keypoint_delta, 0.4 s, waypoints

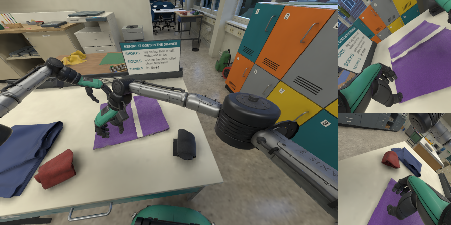R -237 394 259, 0 100 0, -96 0 -29, 39, tips 15 20 124, 21 74 125, 4 74 125, -13 75 121, -28 77 109. L -372 393 475, 1 100 0, -91 1 -43, 40, tips 15 -20 124, 21 -74 125, 4 -75 125, -12 -75 122, -28 -77 109. Base. Head 6 36. Camera 1232, -1 73 68, 100 2 0

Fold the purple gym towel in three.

R500500500504500501496500499t500499500i500501500m500500500r500500500 L506500501496500499504500502t500500500i500500500m500501500r500500500l500500500 B499504500 E499500
